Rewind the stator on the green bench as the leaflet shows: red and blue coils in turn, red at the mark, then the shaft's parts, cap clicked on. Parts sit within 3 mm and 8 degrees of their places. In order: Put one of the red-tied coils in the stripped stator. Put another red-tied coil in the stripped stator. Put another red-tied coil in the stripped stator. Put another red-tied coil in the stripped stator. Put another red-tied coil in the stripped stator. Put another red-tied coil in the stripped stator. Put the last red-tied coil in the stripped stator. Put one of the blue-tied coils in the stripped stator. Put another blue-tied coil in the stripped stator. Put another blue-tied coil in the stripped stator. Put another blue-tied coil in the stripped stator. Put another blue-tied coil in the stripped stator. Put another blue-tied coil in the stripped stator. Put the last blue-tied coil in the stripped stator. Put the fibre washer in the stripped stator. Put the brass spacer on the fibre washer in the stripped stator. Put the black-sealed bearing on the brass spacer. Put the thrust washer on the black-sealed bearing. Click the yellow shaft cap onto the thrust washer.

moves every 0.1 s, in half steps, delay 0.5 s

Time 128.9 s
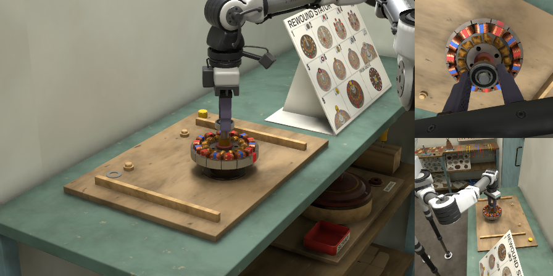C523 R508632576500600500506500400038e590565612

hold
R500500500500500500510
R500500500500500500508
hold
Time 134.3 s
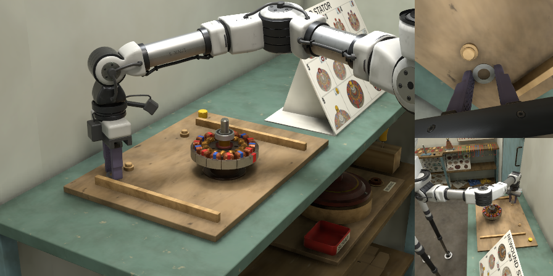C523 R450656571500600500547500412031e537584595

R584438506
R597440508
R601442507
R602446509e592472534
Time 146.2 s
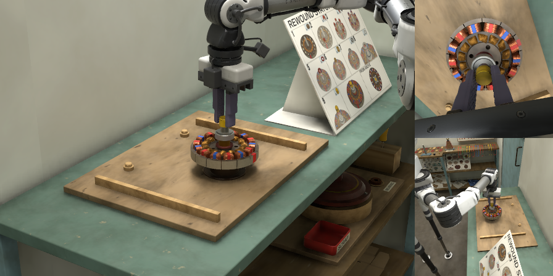C523 R508629576500600500568500427022e590567613

hold
hold
hold
hold
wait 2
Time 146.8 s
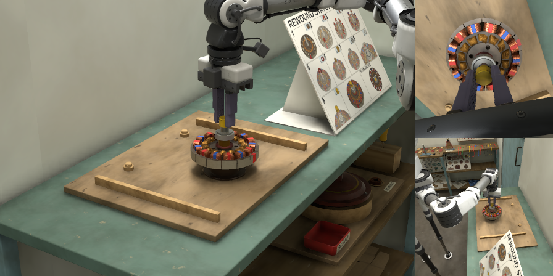C523 R508629576500600500568500427022e590567613

hold
R502480499
R502454499
R500426500
R500410500500500500526
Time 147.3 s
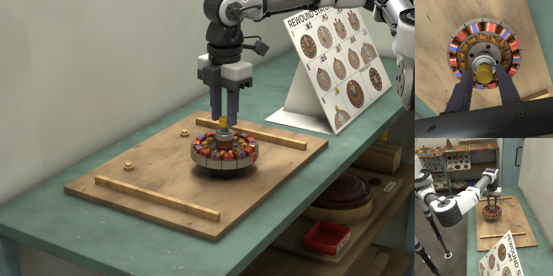C523 R507628576500600500568500427034e590567613

R500400500
R502398499
R500412500
R500432500
R499462498
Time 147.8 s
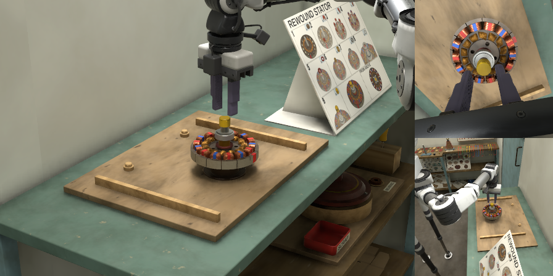C523 R508618576500600500568500427034e591561611

hold
hold
hold
hold
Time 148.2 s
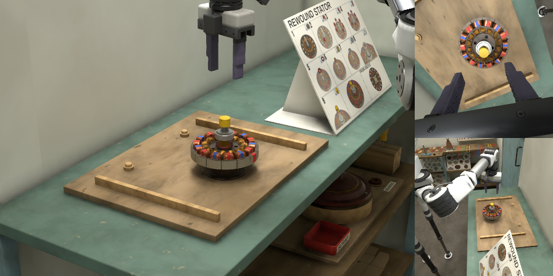C523 R508599576500600500568500427060e591553608

hold
hold
hold
hold
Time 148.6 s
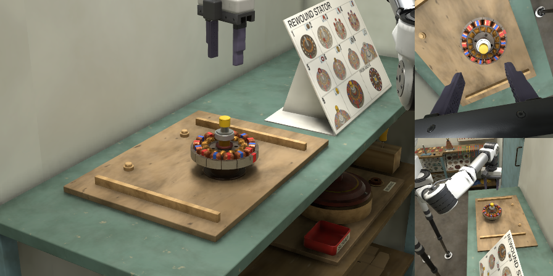C523 R508596576500600500568500427060e591552608

hold
hold
hold
hold
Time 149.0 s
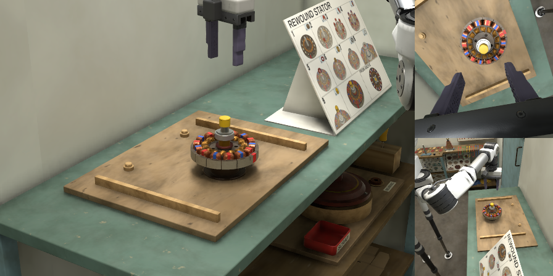C523 R508596576500600500568500427060e591552608

hold
hold
hold
hold
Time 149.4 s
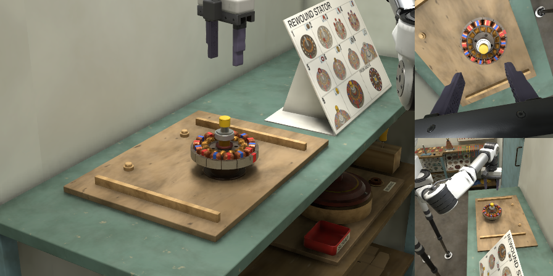C523 R508596576500600500568500427060e591552608

done
